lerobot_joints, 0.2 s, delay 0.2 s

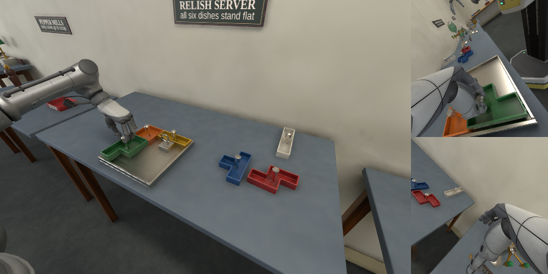R joints -1 93 50 116 -82 100 -151, 378 -416 298, 0 0 -100, 100 0 0, 104, tips 9 -10 133, 25 112 135, 7 113 135, -11 113 131. L joints 55 82 -43 84 128 -89 -74, 575 466 75, -2 -1 -100, 3 100 -1, 13, tips 16 -35 134, 26 -64 135, 7 -64 135, -11 -59 131. Torso joints 609. Base. Head 15 36. Camera 138 23 473, 78 21 -59, 26 -97 0
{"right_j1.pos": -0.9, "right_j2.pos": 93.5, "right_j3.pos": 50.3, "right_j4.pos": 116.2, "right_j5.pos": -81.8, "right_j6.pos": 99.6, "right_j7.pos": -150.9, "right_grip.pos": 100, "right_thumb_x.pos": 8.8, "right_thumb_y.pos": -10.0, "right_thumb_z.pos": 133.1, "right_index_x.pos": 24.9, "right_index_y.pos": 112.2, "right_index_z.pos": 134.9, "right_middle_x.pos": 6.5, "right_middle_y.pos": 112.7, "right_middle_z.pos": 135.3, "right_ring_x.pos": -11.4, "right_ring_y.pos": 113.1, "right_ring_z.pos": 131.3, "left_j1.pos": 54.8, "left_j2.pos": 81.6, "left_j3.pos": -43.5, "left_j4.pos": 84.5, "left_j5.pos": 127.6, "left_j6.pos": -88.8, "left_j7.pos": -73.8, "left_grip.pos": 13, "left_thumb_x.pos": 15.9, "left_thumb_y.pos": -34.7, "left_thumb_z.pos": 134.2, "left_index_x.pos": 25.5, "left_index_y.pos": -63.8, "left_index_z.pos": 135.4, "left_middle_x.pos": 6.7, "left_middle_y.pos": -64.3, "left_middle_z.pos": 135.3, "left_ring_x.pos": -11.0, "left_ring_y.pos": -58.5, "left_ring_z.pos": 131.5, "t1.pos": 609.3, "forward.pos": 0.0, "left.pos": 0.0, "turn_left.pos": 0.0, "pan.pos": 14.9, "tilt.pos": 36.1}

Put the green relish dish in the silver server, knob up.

{"right_j1.pos": -0.9, "right_j2.pos": 93.7, "right_j3.pos": 50.3, "right_j4.pos": 115.9, "right_j5.pos": -81.6, "right_j6.pos": 99.7, "right_j7.pos": -150.9, "right_grip.pos": 100, "right_thumb_x.pos": 8.8, "right_thumb_y.pos": -9.9, "right_thumb_z.pos": 133.1, "right_index_x.pos": 24.9, "right_index_y.pos": 112.2, "right_index_z.pos": 134.9, "right_middle_x.pos": 6.5, "right_middle_y.pos": 112.7, "right_middle_z.pos": 135.4, "right_ring_x.pos": -11.4, "right_ring_y.pos": 113.0, "right_ring_z.pos": 131.4, "left_j1.pos": 55.5, "left_j2.pos": 81.3, "left_j3.pos": -45.4, "left_j4.pos": 83.3, "left_j5.pos": 127.7, "left_j6.pos": -88.3, "left_j7.pos": -75.1, "left_grip.pos": 0, "left_thumb_x.pos": 16.0, "left_thumb_y.pos": -53.8, "left_thumb_z.pos": 127.9, "left_index_x.pos": 23.3, "left_index_y.pos": -52.0, "left_index_z.pos": 130.9, "left_middle_x.pos": 6.4, "left_middle_y.pos": -57.5, "left_middle_z.pos": 132.4, "left_ring_x.pos": -11.0, "left_ring_y.pos": -59.3, "left_ring_z.pos": 131.5, "t1.pos": 607.5, "forward.pos": 0.1, "left.pos": 0.0, "turn_left.pos": 0.0, "pan.pos": 14.9, "tilt.pos": 36.1}
